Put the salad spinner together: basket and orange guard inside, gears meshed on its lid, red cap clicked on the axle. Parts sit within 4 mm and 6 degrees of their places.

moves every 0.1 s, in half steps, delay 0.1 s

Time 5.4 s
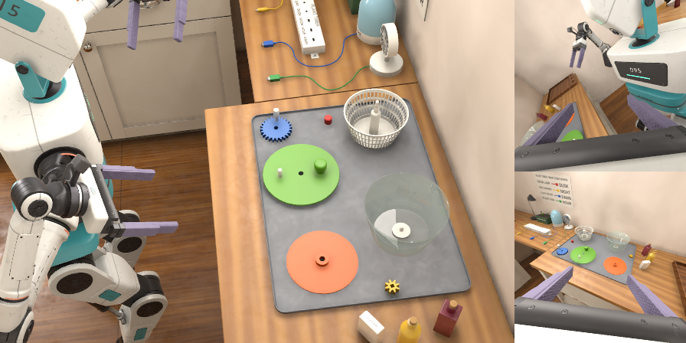C552 R442765443573558536541504409128e365788387 L426759555493544411409534525128e381780639

hold
R500494500 L500494500
R500480500e500480500 L500480500e500480500
R500466500e497464501 L500464500e500464500
R500458500e500458500 L500458500e500458500
R500460500e500460500 L500462500e500460500
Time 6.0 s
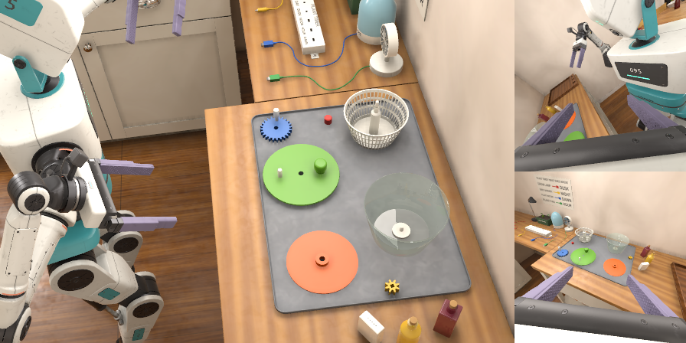C552 R442759443573558536542504409128e365784387 L426753555493544411409534525128e381775639

R500470500e497470501 L500470500e497468501
hold
hold
hold
hold
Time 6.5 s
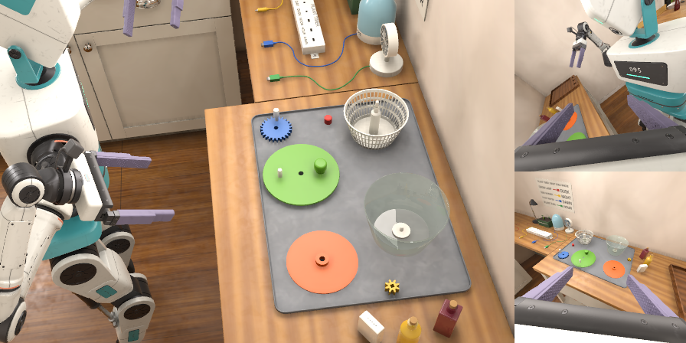C552 R442754443573558536542504409128e365778387 L426749555493544411409534525128e381769639

hold
B501500501
B507500510
B519500525
R505500504 B531501542
B541502555
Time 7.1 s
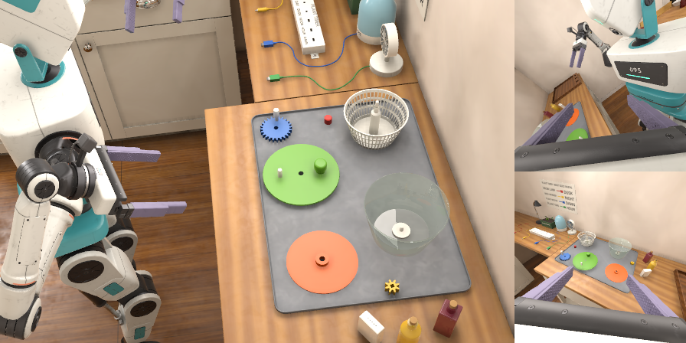C552 R449754449572557540546504411128e373778389 L428748560497545411408535520128e380769642

R504500506 B547503562
L499500504 B549503564
B545503561
B538502551
L497498497 B527501537
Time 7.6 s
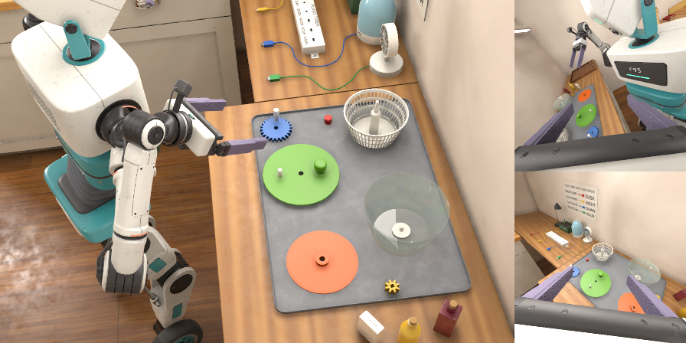C552 R485754487560558555565504425128e422777409 L437749590518544412406534498128e371769657

B514500520
R496500494
R494498492 L497498495
hold
hold
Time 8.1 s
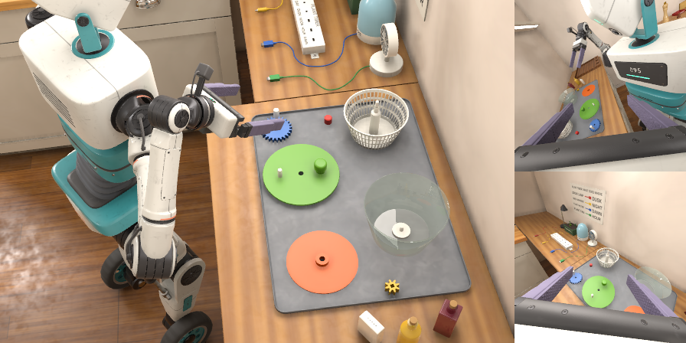C552 R490754495557558558569504428128e437778418 L438748596522544413406534493128e368769661

hold
hold
R500500500
hold
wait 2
R512508508499502502460
